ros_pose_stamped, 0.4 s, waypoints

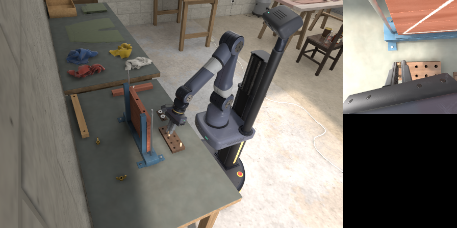R 438 92 908, 32 8 -95, 25 -97 1, 10. Base. Camera 841 846 1789, -35 -66 -67, -91 41 7
pose: {position: {x: 0.4381, y: 0.0918, z: 0.9076}, orientation: {x: -0.978, y: -0.123, z: -0.164, w: 0.018}}
gripper: {position: 0.0105}
base: {forward: 0.0000, left: 0.0000, turn_left: 0.000}

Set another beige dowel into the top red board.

pose: {position: {x: 0.4934, y: 0.0503, z: 1.0374}, orientation: {x: -0.983, y: -0.076, z: -0.168, w: 0.008}}
gripper: {position: 0.0000}
base: {forward: 0.0001, left: -0.0001, turn_left: 0.000}
